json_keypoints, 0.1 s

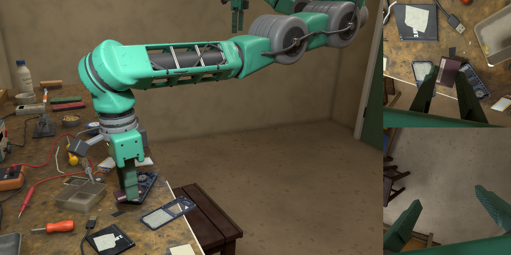R 444 -439 1006, 0 0 -100, 0 -100 0, 104. L 349 711 802, -6 -4 -100, 76 -65 -2, 33. Base. Camera 32 1178 1160, 35 -86 -37, -93 -37 0
{"right": {"points": [444.2, -438.6, 1125.9, 444.2, -376.7, 1005.8, 444.2, -500.7, 1005.9]}, "left": {"points": [355.8, 715.2, 921.6, 369.2, 693.6, 801.3, 329.0, 728.2, 802.3]}, "base": [0.0, 0.0, 0.000]}

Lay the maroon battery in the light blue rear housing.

{"right": {"points": [444.2, -438.4, 1125.9, 444.3, -376.4, 1005.9, 444.2, -500.4, 1005.9]}, "left": {"points": [360.8, 694.7, 921.7, 379.7, 680.9, 801.5, 334.3, 700.0, 802.2]}, "base": [-0.1, 0.1, 0.000]}
